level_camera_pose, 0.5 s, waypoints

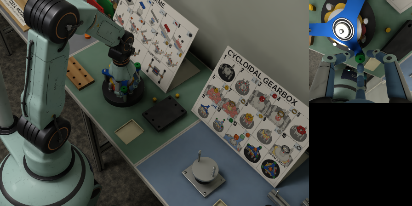R -117 1157 916, 0 100 -1, 64 0 -77, 36, tips 0 -26 147, 23 13 147, -23 13 147. Base. Camera 1265, 0 81 59, 100 0 0
R471789479500600499564500423036t500500500i500500500m500500500 B500500500

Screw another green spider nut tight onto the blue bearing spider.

R471789479500600500598500522036t500499500i499500500
